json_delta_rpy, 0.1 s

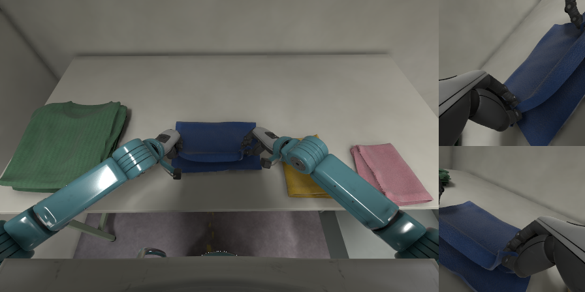R 465 -87 844, 5 43 -90, 98 17 13, 0, tips 16 43 122, 22 57 126, 4 55 125. L 454 137 845, 12 -3 -99, -97 21 -13, 0, tips 16 -43 122, 21 -58 125, 3 -57 125. Base. Head 0 57. Camera 120 0 1406, 54 0 -84, 0 -100 0

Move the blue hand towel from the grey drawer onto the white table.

{"right": {"position": {"x": -3.0, "y": 0.2, "z": -1.8}, "rotation": {"roll": -0.6, "pitch": 0.2, "yaw": -0.5}}, "left": {"position": {"x": -3.3, "y": -0.8, "z": -2.4}, "rotation": {"roll": -0.2, "pitch": 0.8, "yaw": 0.0}}}
